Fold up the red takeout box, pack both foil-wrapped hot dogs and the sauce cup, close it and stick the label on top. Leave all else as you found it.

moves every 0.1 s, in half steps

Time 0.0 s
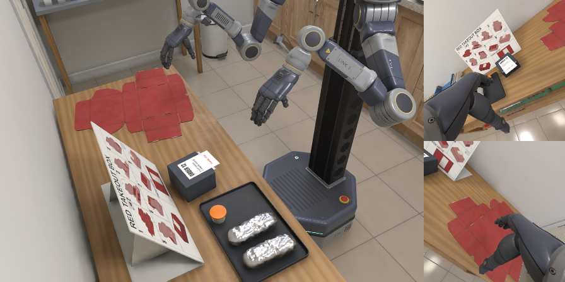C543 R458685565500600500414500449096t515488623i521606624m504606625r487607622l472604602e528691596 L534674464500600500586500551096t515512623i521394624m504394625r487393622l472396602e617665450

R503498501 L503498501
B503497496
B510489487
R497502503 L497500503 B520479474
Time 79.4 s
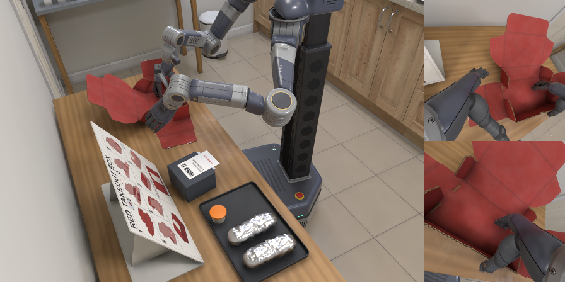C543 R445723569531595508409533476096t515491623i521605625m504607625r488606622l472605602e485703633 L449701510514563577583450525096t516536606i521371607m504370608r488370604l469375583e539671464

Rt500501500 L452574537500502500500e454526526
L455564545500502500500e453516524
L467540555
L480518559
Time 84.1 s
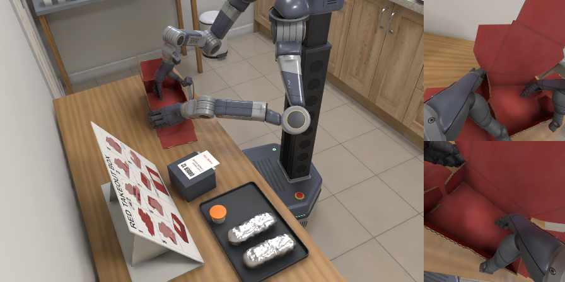C543 R445723569531595508408532476096t516490623i521605625m504607626r488606622l472605602e485703633 L447718532482554582595489528096t519537606i521370607m504370608r487369604l469375583e557697480

R508498505
R519458510
R520418514t500499501e462470491
R514394510t500497501m500497500e433438508 Li500503502
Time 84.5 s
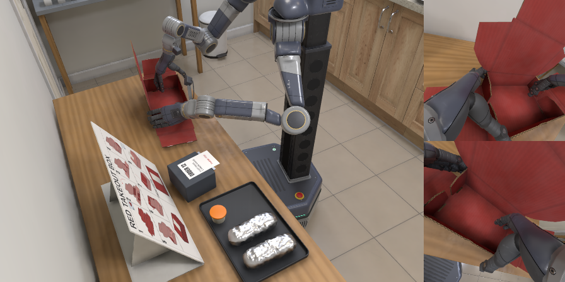C543 R448711571534594509410535476096t515490623i521605625m504610626r488606622l472605602e481700632 L446718532482554582596490528096t519537606i524369606m504370608r487369604l469375583e557697480

R506406517497492503500t499514502i500492501m500489500r500493500l500495503e422416549
R496436536492474512500t500515501i500488501m500484500r500489500l500491505e450436583 Li499503502
R491458548486460518500t500513501r500489500e487466597 Li498503502
R489464549483454523500i500495499m500489500r500489500l501490504e513488591
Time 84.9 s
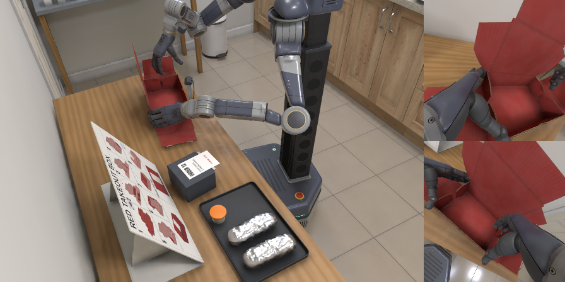C543 R446697578521597508414522454074t515505627i521592626m504595626r488595622l472596607e470687646 L446718532481554582596491528096t518537606i523369606m504370608r487369604l469375583e557697480

R488466547483454523500i500494499m500489500r500489500l501490503e527504577
R485466546483456523500t500500498i500491500m500488500r500489500l500491502 Li499504503
R484468547483456522500t500506499i500490500m500494500r500495500l500493501 Li498504503
R482474548480456520500t500509500i500497500m500495500r500495500l500495500
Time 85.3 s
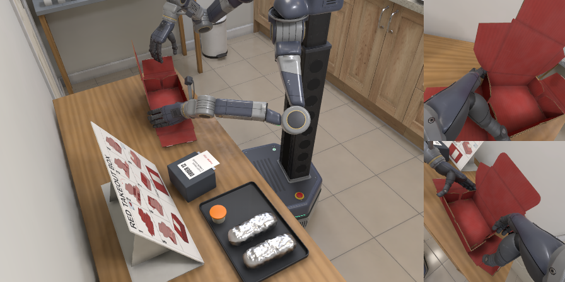C543 R442690588503600498433501426061t515508625i521583626m504583626r488584622l472585609e478689661 L446718532481554582596491528096t518537606i521370607m504370608r487369604l469375583e557697480

R478482549477456519500t500503500i500496500m500497500
R476490550476456516500t500503500l500499500
R474500550475456512500i500498499 Lt483494503
R472508549472456511500t500515498i500493499m500496499
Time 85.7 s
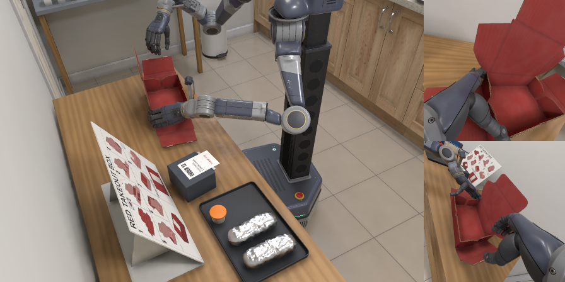C543 R436688598496598478462478410053t515512625i521580625m504581626r488581622l473583609e489695668 L446718532481554582596491527096t518537606i521370607m504370608r487369604l469375583e557697480

R470514550471456509500t500501500i500499500m500499500
R469516548471456509500t500499500i500501500
R468516546471456509500m500502500
R468518544471456507500
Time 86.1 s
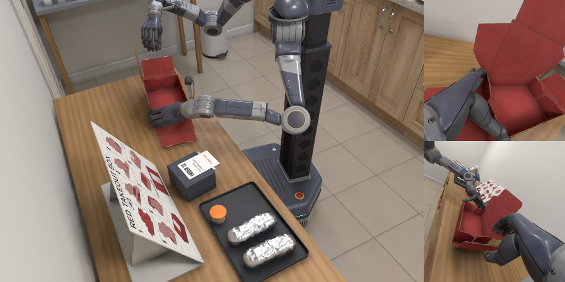C543 R429692608501590456494456410051t515514625i521580625m504580625r488581622l473583609e491697669 L446718532481554582596491527096t518537606i521370607m504370608r487369604l469375583e557697480

R467526542470458505500
R469538542473462502500
R469544537477466500500
R481528522485480499500 Li500504503
